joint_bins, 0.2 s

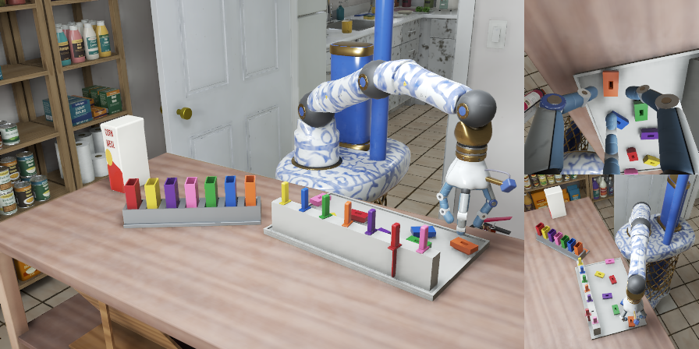R joints -60 58 1 38 -1 84 109, 372 549 1042, 1 0 -100, 67 -74 1, 47, tips 0 -32 146, 27 16 146, -28 16 146. Torso joints 580. Base. Camera 1478 846 1611, -74 -55 -38, -59 81 -4

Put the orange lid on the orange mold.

128 134 128 125 128 127 128 85 128 128 128 128 128 128 128 128 128 128 128 128 128
